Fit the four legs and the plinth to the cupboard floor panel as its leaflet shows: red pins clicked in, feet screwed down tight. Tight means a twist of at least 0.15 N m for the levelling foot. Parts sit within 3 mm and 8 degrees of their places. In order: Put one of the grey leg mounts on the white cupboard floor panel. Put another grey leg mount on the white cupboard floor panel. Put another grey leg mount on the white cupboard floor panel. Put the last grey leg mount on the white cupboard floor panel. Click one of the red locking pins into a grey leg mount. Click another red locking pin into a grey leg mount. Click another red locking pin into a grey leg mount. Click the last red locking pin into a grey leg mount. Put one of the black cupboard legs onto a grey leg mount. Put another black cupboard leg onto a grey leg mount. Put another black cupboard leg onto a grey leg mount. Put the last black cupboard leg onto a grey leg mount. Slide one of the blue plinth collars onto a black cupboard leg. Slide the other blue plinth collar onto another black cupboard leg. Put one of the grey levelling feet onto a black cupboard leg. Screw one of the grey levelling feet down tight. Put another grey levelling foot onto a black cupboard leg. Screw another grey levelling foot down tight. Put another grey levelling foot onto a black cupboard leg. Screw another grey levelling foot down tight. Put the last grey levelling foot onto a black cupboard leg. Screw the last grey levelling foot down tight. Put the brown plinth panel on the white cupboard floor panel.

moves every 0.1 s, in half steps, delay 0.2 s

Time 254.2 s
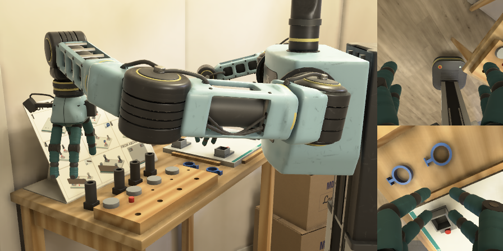C515 R513615614500600500448500585024t518480631i519520631m481520631r481481631e588541607 L440579463500600500506500600112t519566631i519434631m481434631r481566631e486536402

hold
hold
R489496474500508500500
R476494450500516500500
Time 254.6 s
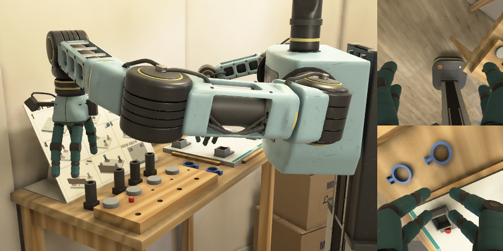C515 R514615615500600500448500585024t518480631i519520631m481520631r481481631e588541607 L441578463500600500507500600112t519566631i519434631m481434631r481566631e486536402

R462492421500524500500
R450488401500532500500
R439486382500538500500
R433486369500542500500
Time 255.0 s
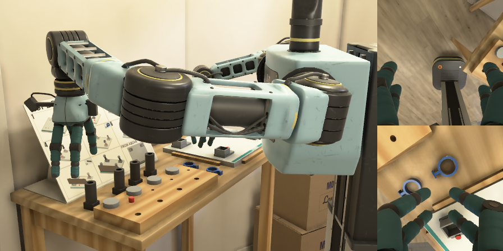C515 R509615605500600500457500590024t518480631i519520631m481520631r481481631e584541608 L441578463500600500507500600112t519566631i519434631m481434631r481566631e486536402

R430486361499546502500
R430486359499546502500
R428486358499546502500
R428486358497546501500
